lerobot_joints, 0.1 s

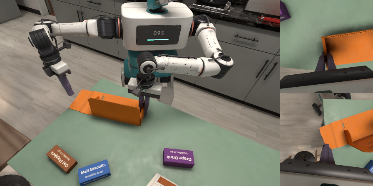R joints 115 102 -97 124 -79 100 -109, 297 -418 64, 7 14 -99, 72 68 15, 0. L joints 85 -3 -80 85 84 -100 67, 396 -87 21, 1 0 -100, -34 -94 0, 9. Torso joints 228. Base. Camera 856 -164 608, -70 9 -71, 10 99 2
{"right_j1.pos": 114.7, "right_j2.pos": 102.4, "right_j3.pos": -97.3, "right_j4.pos": 124.5, "right_j5.pos": -78.9, "right_j6.pos": 99.9, "right_j7.pos": -108.8, "right_grip.pos": 0, "left_j1.pos": 85.0, "left_j2.pos": -2.9, "left_j3.pos": -79.7, "left_j4.pos": 84.9, "left_j5.pos": 83.7, "left_j6.pos": -100.2, "left_j7.pos": 66.7, "left_grip.pos": 7, "t1.pos": 228.3, "forward.pos": 0.0, "left.pos": 0.0, "turn_left.pos": 0.0}

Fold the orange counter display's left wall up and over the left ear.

{"right_j1.pos": 116.1, "right_j2.pos": 109.4, "right_j3.pos": -101.7, "right_j4.pos": 124.9, "right_j5.pos": -80.7, "right_j6.pos": 98.2, "right_j7.pos": -134.8, "right_grip.pos": 0, "left_j1.pos": 85.1, "left_j2.pos": -2.8, "left_j3.pos": -80.9, "left_j4.pos": 84.4, "left_j5.pos": 84.2, "left_j6.pos": -99.1, "left_j7.pos": 66.4, "left_grip.pos": 0, "t1.pos": 231.4, "forward.pos": -0.1, "left.pos": 0.0, "turn_left.pos": 0.0}
